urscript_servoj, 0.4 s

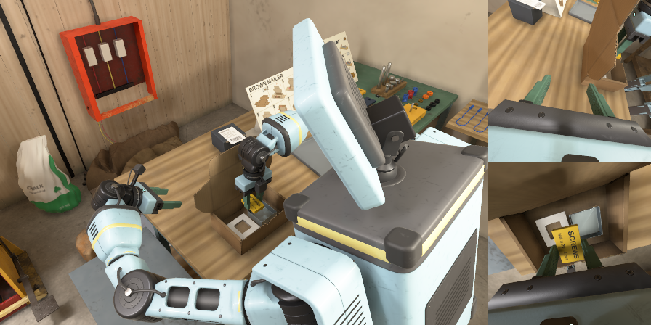R joints 112 16 -99 100 -88 81 -91, 432 -17 966, 0 0 -100, -9 -100 0, 43. L joints 84 37 -54 63 -64 82 -72, 594 192 1013, -4 -82 -57, -100 3 4, 70. Torso joints 467. Base. Camera -104 518 1760, 57 -52 -64, -69 -73 -1
servoj([1.9539, 0.2822, -1.7318, 1.7501, -1.5396, 1.4148, -1.5935]) # right
rq_move(156) # right
servoj([1.4588, 0.6432, -0.9422, 1.1014, -1.1136, 1.4395, -1.2618]) # left
rq_move(93) # left
set_torso([0.467])
set_base([0.000, 0.000, 0.0000])

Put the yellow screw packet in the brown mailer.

servoj([1.9375, 0.1655, -1.7192, 1.6326, -1.5397, 1.4184, -1.6503]) # right
rq_move(186) # right
servoj([1.4582, 0.6432, -0.9419, 1.1005, -1.1131, 1.4395, -1.2629]) # left
